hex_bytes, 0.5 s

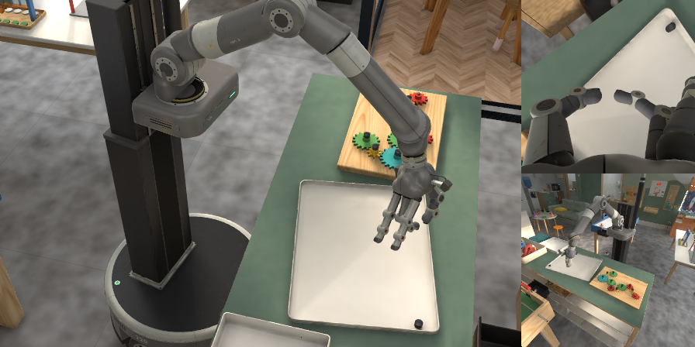R 409 1238 1161, 19 94 -30, -79 -4 -61, 19, tips 0 -22 158, 30 125 157, 0 20 160, -30 122 159. Base. Camera 1350, 0 67 74, 100 0 0

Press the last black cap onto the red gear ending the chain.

BDBC309B076C846960E0B800800800800800800800800800800800800800800800
